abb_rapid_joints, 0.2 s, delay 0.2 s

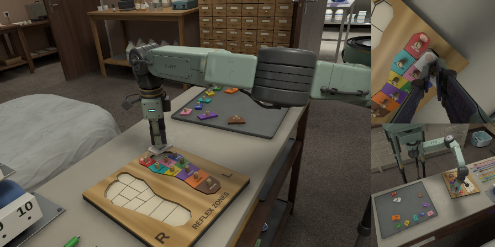R joints -68 108 95 91 72 85 -49, 732 207 74, 0 0 -100, 47 -88 0, 10. Torso joints 570. Base. Camera 313 778 503, 43 -77 -47, -89 -46 -7
MoveAbsJ [-68.5,108.2,94.5,91.2,71.7,85.4,-49.1], vmax, fine, tool0;
g_MoveTo 9.5;
Set_torso [569.7];
Set_base [0.0,0.0,0.0];

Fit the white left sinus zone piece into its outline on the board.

MoveAbsJ [-68.4,106.9,95.8,92.0,73.1,83.9,-49.1], vmax, fine, tool0;
g_MoveTo 0.0;
Set_base [-0.1,-0.1,0.0];
